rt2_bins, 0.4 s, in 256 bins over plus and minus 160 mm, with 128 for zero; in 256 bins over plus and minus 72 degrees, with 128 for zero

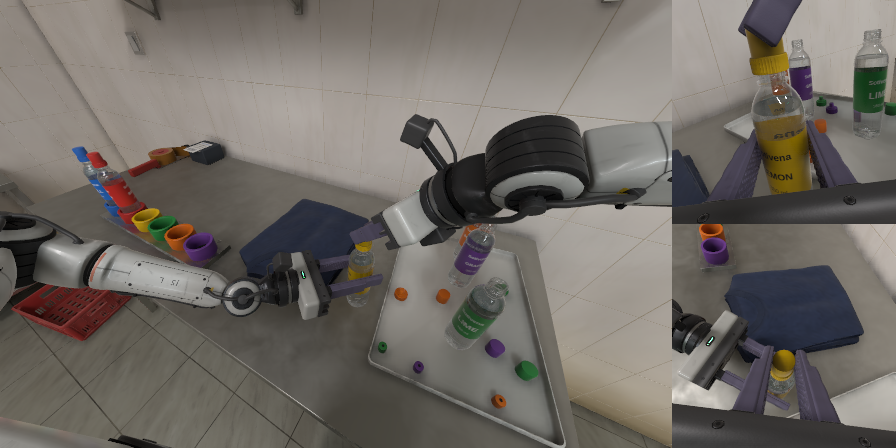R 462 41 226, 39 53 -75, 80 -59 0, 26. L 474 23 109, 57 -81 -17, -82 -57 0, 50. Base. Head 14 40. Camera 153 20 503, 74 18 -64, 24 -97 0

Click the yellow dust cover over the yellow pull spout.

0 128 128 130 128 128 128 224 128 128 128 128 128 128 163 128 128 128 128 128
